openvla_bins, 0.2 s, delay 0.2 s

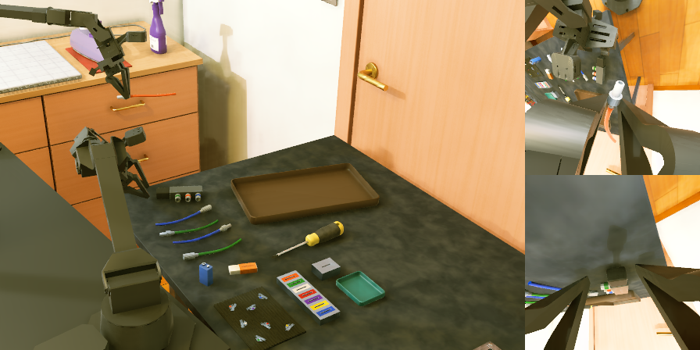R -301 36 1800, 66 62 42, -16 -44 89, 56. L -350 -210 1802, 41 88 23, 0 -25 97, 13. Camera 1751, 2 -87 -49

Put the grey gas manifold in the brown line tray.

136 130 130 133 131 125 216 128 128 128 128 128 128 10
